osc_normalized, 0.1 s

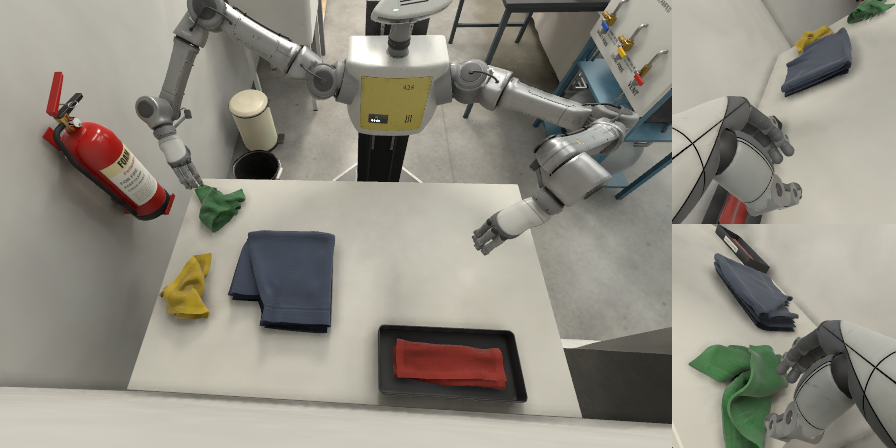R 380 -648 99, 20 12 -97, 83 50 23, 47, tips 14 20 134, 25 83 136, 6 82 135, -11 83 132. L 617 223 193, 5 -9 -99, -47 88 -11, 32, tips 15 -27 134, 25 -75 135, 7 -75 136, -12 -75 131. Base. Camera 991 -107 919, -48 -7 -87, -6 100 -4

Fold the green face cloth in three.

[-0.001, -0.004, -0.020, 0.017, -0.028, -0.010, 0.19, -0.003, -0.006, 0.000, 0.000, -0.015, 0.000, 0.000, 0.000, 0.000, 0.000, -0.014, 0.000, 0.000, 0.000, 0.000, 0.000, 0.000, 0.000, 0.39, 0.000, 0.000, 0.000, 0.000, 0.000, 0.000, 0.000, 0.000, 0.000, 0.000, 0.000, 0.000, 0.000, 0.000, 0.000]
